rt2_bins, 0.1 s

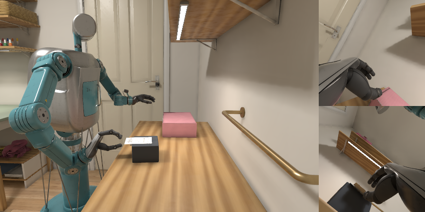R 382 -304 75, 99 11 -4, 4 1 100, 24, tips 15 28 125, 21 66 126, 4 66 125. L 471 221 165, 94 -26 -23, -30 -93 -21, 39, tips 15 -20 125, 21 -74 126, 4 -74 125. Base. Camera 607 -1074 378, -6 98 -19, 100 6 0

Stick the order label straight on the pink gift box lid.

0 131 129 128 128 128 128 192 128 128 128 128 128 128 128 128 128 128 128 128 128 128 128 150 128 128 128 128 128 128 128 128 128 128 128 128
